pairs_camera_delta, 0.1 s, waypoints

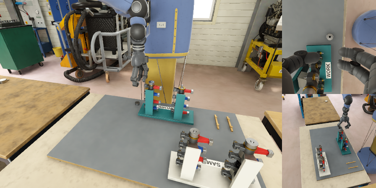R -9 -62 815, 2 86 51, 37 -48 80, 37, tips 0 -31 159, 15 29 160, -15 29 160. Base. Camera 525, -1 -86 -51

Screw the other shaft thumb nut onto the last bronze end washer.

position x=-11 y=+43 z=+33 rotation rx=-0.1 ry=-0.7 rz=-0.1 grip=+1 thumb thumb_x=+0 thumb_y=+0 thumb_z=+0 index index_x=+0 index_y=+0 index_z=+0 middle middle_x=+0 middle_y=+0 middle_z=+0 | base forward=+0 left=+0 turn_left=+0.0
